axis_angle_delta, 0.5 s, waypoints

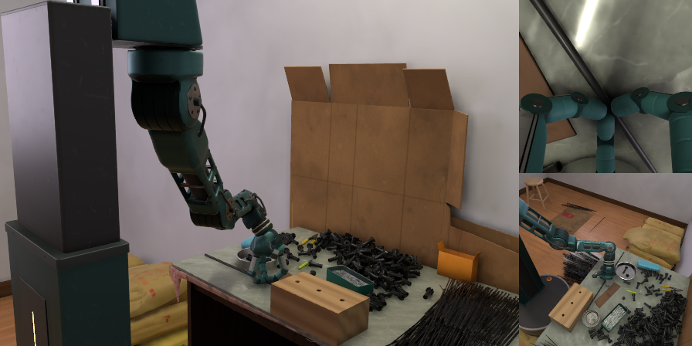R 529 193 717, 0 0 -100, -51 86 0, 4, tips 0 -8 136, 13 8 136, -7 4 136. Camera -410 -768 1303, 67 71 -19, 73 -68 2

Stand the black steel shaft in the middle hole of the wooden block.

position: -0.1 -0.1 1.0; rotation: -0.44 0.90 0.02 0.3; gripper: 0.0; thumb: 0.0 0.3 -0.1; index: -0.4 -0.3 -0.2; middle: 0.4 -0.3 -0.2
